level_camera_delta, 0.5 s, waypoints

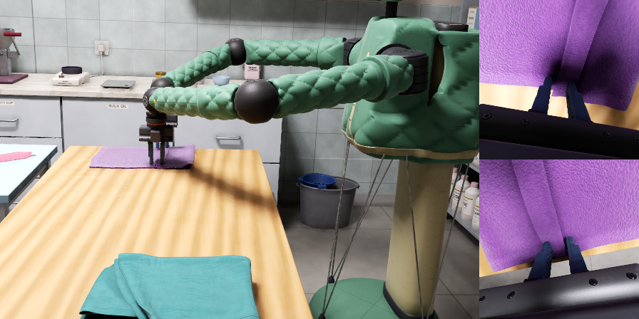R -268 552 2043, 0 100 0, -100 0 -5, 24. L -259 552 1828, 0 100 0, 100 0 4, 24. Base. Camera 1375, 1 28 96, 100 -4 0

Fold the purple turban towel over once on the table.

R462501499500500500499 L463501498500500500499
